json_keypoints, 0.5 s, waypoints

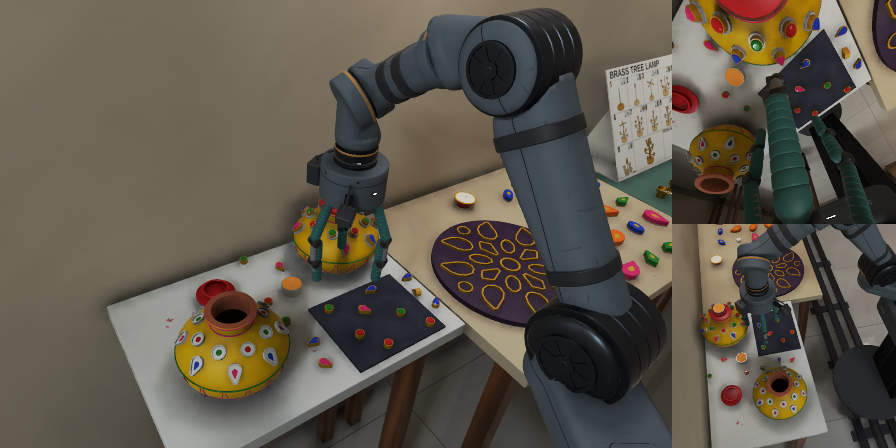R 568 -55 875, -1 0 -100, 0 -100 0, 96. Base. Camera 69 353 1426, 64 -49 -59, -56 -82 7
{"arm": {"points": [568.3, -55.0, 994.8, 567.7, 2.8, 874.7, 567.6, -113.3, 874.9]}, "base": [0.0, 0.0, 0.000]}

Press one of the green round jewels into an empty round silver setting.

{"arm": {"points": [573.1, -37.9, 917.3, 573.2, -12.9, 797.3, 573.1, -62.7, 797.3]}, "base": [0.0, -0.2, 0.000]}
